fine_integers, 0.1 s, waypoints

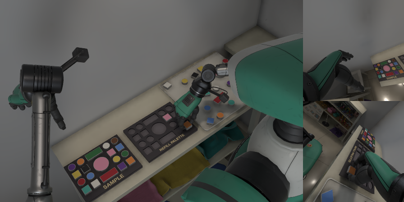R 411 -170 34, 1 0 -100, 21 98 0, 13, tips 15 27 124, 15 66 125, 7 44 66, -10 42 59, -21 41 54. L 499 262 469, 0 0 -100, -100 0 0, 96, tips 15 12 123, 21 -106 124, 4 -106 125, -13 -107 122, -28 -104 102. Base. Camera -58 442 1096, 47 -44 -77, -74 -67 -7
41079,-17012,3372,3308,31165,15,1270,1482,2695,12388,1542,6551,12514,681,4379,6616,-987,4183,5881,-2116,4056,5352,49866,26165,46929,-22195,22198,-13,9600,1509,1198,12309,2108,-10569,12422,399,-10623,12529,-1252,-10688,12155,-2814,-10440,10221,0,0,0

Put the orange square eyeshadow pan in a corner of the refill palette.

41079,-17012,2572,3390,31197,50,0,1505,3087,12300,1530,6141,12414,679,4385,6637,-1027,4255,5789,-2070,4057,5375,49882,26124,46934,-22219,22213,8,9600,1509,1198,12309,2107,-10568,12422,399,-10623,12529,-1252,-10687,12155,-2814,-10440,10220,17,13,0
